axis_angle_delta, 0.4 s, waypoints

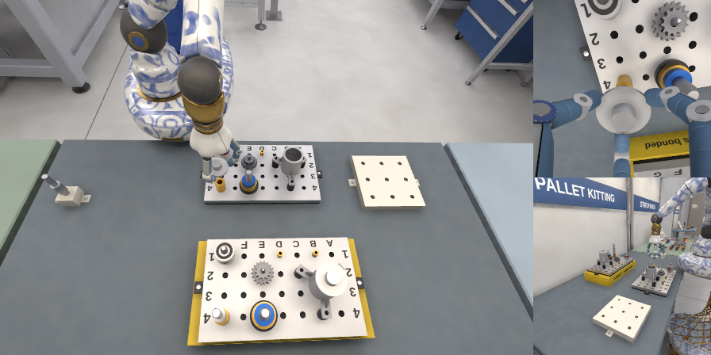R 375 185 990, 0 -1 -100, 67 74 -1, 51, tips 0 -32 146, 30 17 146, -29 17 146. Base. Camera 743 270 1525, -53 6 -85, 4 100 5

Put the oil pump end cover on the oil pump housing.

position: -2.9 14.3 2.6; rotation: 0.12 -0.18 0.98 1.2; gripper: 3.7; thumb: 0.0 1.7 -0.6; index: -2.3 -1.3 -0.9; middle: 2.3 -1.1 -0.9
base: 0.0 0.0 0.0
